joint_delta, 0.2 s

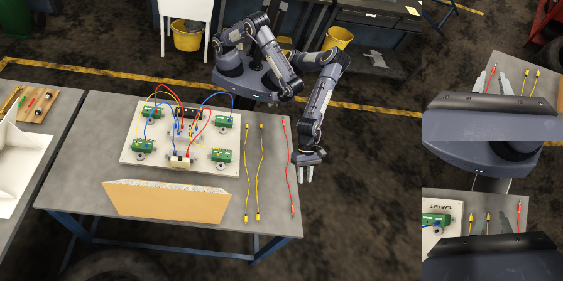R joints -53 60 -4 72 2 84 30, 314 159 154, -35 -16 -92, -40 92 -1, 28. L joints 8 44 5 69 -62 40 -121, 703 356 174, 54 32 -78, 51 -86 0, 28. Torso joints 581. Base. Camera 1311 44 1108, -57 -10 -82, -31 94 10

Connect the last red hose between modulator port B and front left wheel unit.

R507599519411549544539500 L513547486460473444502501 B500500500
